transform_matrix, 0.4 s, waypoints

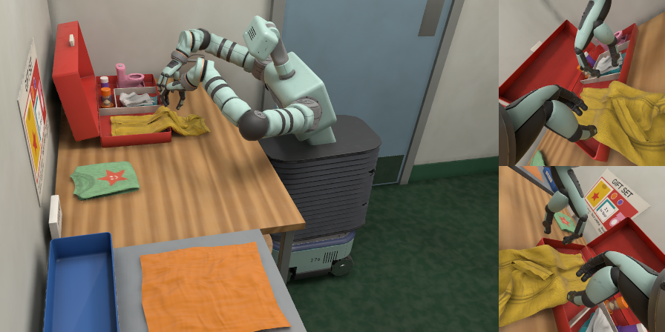R 615 -54 904, 11 8 -99, 82 55 14, 29, tips 12 19 104, 18 60 106, 3 60 105. L 616 58 901, 12 -10 -99, -81 56 -15, 30, tips 12 -18 104, 18 -60 105, 3 -61 105. Base. Camera 836 1610 1671, -27 -79 -55, -96 28 7
right matrix: -0.560 0.821 0.112 0.615 0.828 0.554 0.081 -0.054 0.005 0.138 -0.990 0.904; gripper: 0.029; thumb: 0.012 0.019 0.104; index: 0.018 0.060 0.106; middle: 0.003 0.060 0.105
left matrix: -0.572 -0.812 0.115 0.616 -0.820 0.563 -0.102 0.058 0.018 -0.153 -0.988 0.901; gripper: 0.030; thumb: 0.012 -0.018 0.104; index: 0.018 -0.060 0.105; middle: 0.003 -0.061 0.105
base: 0.000 0.000 0.000

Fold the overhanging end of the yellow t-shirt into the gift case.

right matrix: -0.423 0.905 0.054 0.510 0.903 0.416 0.103 -0.041 0.071 0.092 -0.993 0.863; gripper: 0.031; thumb: 0.013 0.017 0.104; index: 0.018 0.061 0.105; middle: 0.003 0.061 0.105
left matrix: -0.426 -0.904 0.047 0.511 -0.902 0.419 -0.105 0.053 0.075 -0.087 -0.993 0.860; thumb: 0.012 -0.017 0.104; index: 0.018 -0.061 0.105; middle: 0.003 -0.062 0.105
